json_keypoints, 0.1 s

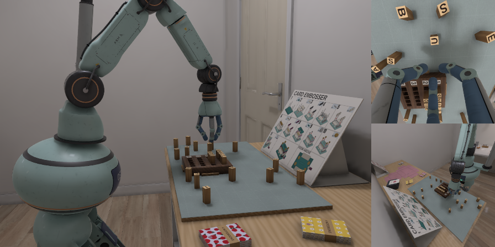R 418 128 93, 1 0 -100, 84 -55 1, 24, tips 0 -20 146, 17 10 147, -18 10 147. Base. Camera 189 -1007 364, 11 98 -18, 99 -12 -3
{"arm": {"points": [417.4, 128.7, 213.4, 399.7, 140.3, 93.2, 436.9, 116.0, 93.6], "thumb": [0.0, -19.8, 146.3], "index": [17.4, 10.4, 147.0], "middle": [-17.8, 10.2, 146.9]}, "base": [0.0, 0.0, 0.000]}

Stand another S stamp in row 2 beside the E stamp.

{"arm": {"points": [428.8, 179.0, 213.3, 407.2, 181.6, 93.2, 451.5, 176.7, 93.4], "thumb": [0.0, -19.1, 146.2], "index": [17.6, 10.4, 147.0], "middle": [-17.9, 10.4, 146.9]}, "base": [-0.2, 0.2, 0.000]}
